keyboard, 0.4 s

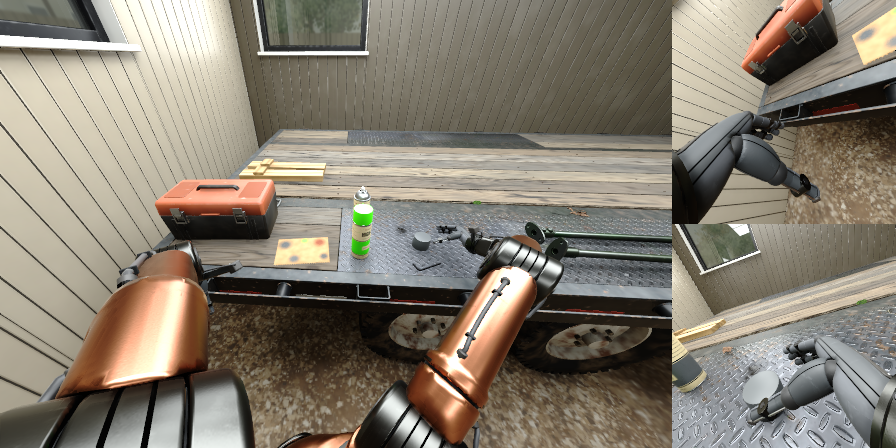R 375 519 644, -82 41 41, 45 1 89, 81, tips 13 -9 104, 18 88 105, 3 89 105, -11 89 102. L -307 440 320, 0 100 0, 66 0 -75, 81, tips 13 10 103, 18 -89 104, 3 -89 105, -11 -90 102. Camera 1418, 0 59 81, 100 0 0

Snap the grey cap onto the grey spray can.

R> a31 f34 w17 x13 thumb 0 5 0 index 0 -6 0 middle 0 -5 0 ring 0 -5 0
